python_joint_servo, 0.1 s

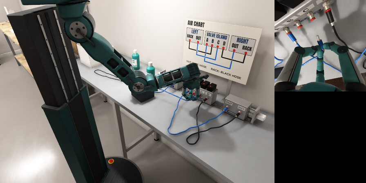R joints -26 30 73 43 -83 112, 495 303 935, 4 12 -99, 10 -99 -12, 4, tips 0 -6 148, 15 9 153, -6 4 150. Torso joints 772. Base. Camera 543 -606 1575, -32 77 -55, 94 34 -7
arm.servo_j([-0.454, 0.526, 1.274, 0.745, -1.449, 1.949])
arm.gripper.move(0.004)
arm.move_thumb(0.000, -0.006, 0.148)
arm.move_index(0.015, 0.009, 0.153)
arm.move_middle(-0.006, 0.004, 0.150)
torso.move(0.772)
base.move(0.000, 0.000, 0.000)

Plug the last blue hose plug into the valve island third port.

arm.servo_j([-0.476, 0.586, 1.111, 0.745, -1.345, 1.880])
arm.gripper.move(0.033)
arm.move_thumb(0.000, 0.017, 0.132)
arm.move_index(-0.026, -0.015, 0.117)
arm.move_middle(0.024, -0.014, 0.119)
